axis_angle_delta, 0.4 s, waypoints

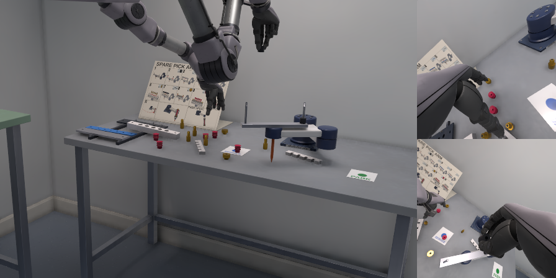R 477 -319 421, 0 0 -100, 100 0 0, 15, tips 15 31 124, 22 60 125, 5 62 125, -12 43 56, -28 40 51. L 613 -91 140, 0 0 -100, -100 0 0, 96, tips 15 12 123, 26 -105 124, 5 -106 125, -16 -106 122, -40 -102 103. Base. Camera -1068 -902 564, 86 43 -28, 45 -89 3

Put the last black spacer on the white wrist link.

right position: 0.2 -0.1 0.2; rotation: -0.12 -0.99 -0.10 0.2; gripper: 0.0; thumb: 0.1 0.8 -0.2; index: 0.0 -0.2 -0.1; middle: 0.0 -0.5 -0.2; ring: 0.0 0.0 0.0; little: 0.0 0.0 0.0
left position: 0.2 -0.2 0.2; rotation: -0.11 -0.98 0.14 0.2
base: -1.0 0.2 0.1
